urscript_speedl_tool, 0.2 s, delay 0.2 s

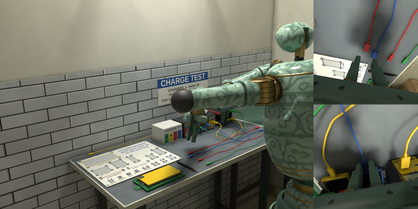R 385 566 1712, -7 99 10, -79 1 -61, 16. L 146 529 1338, -23 96 -17, 61 0 -79, 26. Base. Camera 604, -1 26 97, 100 3 0

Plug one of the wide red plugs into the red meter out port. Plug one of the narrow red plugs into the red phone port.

speedl(in_tool([0.030, -0.008, -0.103, 0.05, -0.03, 0.47]), a=5) # right
rq_move(218) # right
speedl(in_tool([0.000, 0.000, 0.000, 0.00, 0.00, 0.00]), a=5) # left
rq_move(195) # left
set_base([0.000, 0.000, 0.00])
